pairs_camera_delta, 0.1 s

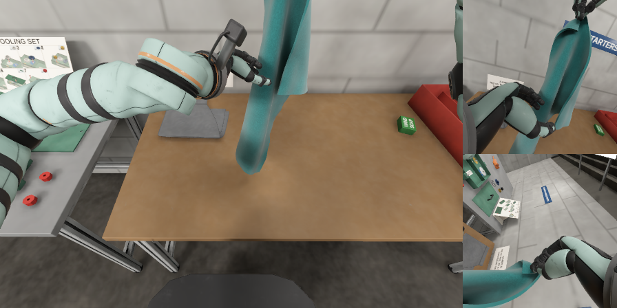R 82 -319 288, 0 7 100, -82 -57 4, 0, tips 11 39 103, 17 37 103, 3 45 106. L 54 -149 386, 85 10 52, 28 75 -60, 36, tips 13 -15 104, 18 -64 105, 3 -64 106. Base. Head 0 49. Camera 1464, 0 -63 -78

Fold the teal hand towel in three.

R: position x=+0 y=+0 z=+0 thumb thumb_x=+8 thumb_y=+34 thumb_z=-24 index index_x=-2 index_y=-18 index_z=-12 middle middle_x=+1 middle_y=-15 middle_z=-8 | L: position x=+8 y=+0 z=+4 grip=+1 thumb thumb_x=+0 thumb_y=+0 thumb_z=+0 index index_x=+0 index_y=+0 index_z=+0 middle middle_x=+1 middle_y=+0 middle_z=+0 | base forward=+0 left=+0 turn_left=+0.0 | head pan=+0.1 tilt=-0.1
